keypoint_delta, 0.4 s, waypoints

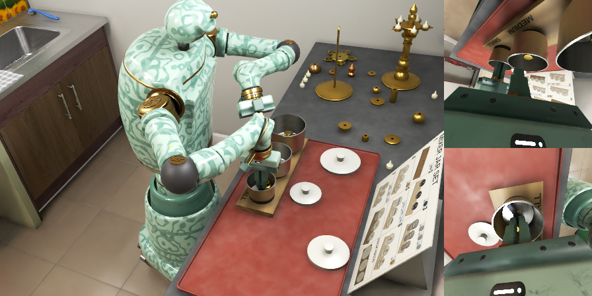R 34 983 1012, 0 100 0, -94 0 35, 7. L 51 910 1153, 18 72 -67, 96 0 27, 0. Base. Camera 1061, -6 63 77, 100 9 0

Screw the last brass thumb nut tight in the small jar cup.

R501503499480500491516500510 L500500500 B500500500
